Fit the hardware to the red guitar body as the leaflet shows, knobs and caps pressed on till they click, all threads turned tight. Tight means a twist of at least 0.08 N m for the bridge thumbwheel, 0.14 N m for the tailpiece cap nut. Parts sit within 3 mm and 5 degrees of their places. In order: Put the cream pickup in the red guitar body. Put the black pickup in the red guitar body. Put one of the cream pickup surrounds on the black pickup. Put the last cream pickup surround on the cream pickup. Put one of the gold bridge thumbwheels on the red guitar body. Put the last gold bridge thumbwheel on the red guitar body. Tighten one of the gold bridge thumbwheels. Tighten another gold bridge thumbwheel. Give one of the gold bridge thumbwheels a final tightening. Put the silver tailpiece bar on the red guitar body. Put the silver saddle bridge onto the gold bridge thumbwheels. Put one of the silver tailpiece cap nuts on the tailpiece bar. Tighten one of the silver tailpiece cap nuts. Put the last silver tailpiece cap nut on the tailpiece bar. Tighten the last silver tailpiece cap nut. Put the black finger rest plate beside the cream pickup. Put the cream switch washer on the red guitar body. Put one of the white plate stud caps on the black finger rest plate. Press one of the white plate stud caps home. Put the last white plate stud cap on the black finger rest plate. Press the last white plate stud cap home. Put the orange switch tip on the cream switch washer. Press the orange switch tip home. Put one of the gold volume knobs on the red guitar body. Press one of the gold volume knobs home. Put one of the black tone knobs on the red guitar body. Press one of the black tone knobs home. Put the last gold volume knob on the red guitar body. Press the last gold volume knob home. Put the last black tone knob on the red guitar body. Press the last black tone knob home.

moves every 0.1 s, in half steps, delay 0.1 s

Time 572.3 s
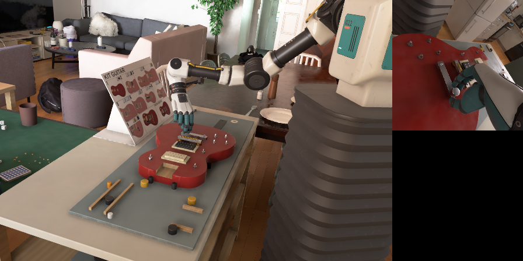C524 R499635551500600499537499407020t515528625i524563626m506564625r490541566l479539559e562576556

Rt500506500i500499500m501495500
Rt500503500i500499499m501495500
Rt501506498i499494498m500497498
Rt501511496i499491497m499495497r500500497l500500497
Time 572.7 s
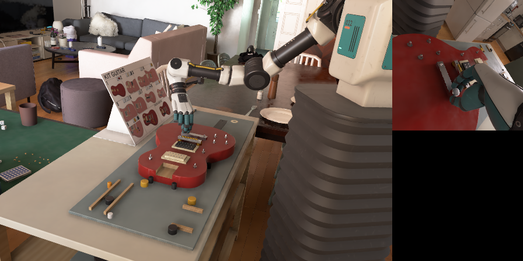C524 R499635551500600499537499407015t515531625i524562626m507560626r490541566l479539559e562576556

R504496499500502500500t502513496i499490498m499494497
R502496500500518500500r500500497l501500497
R502496500502540500500i498492498m500495498r500500497l501501498
R502496502502574500500t502513496i498492497l501501498
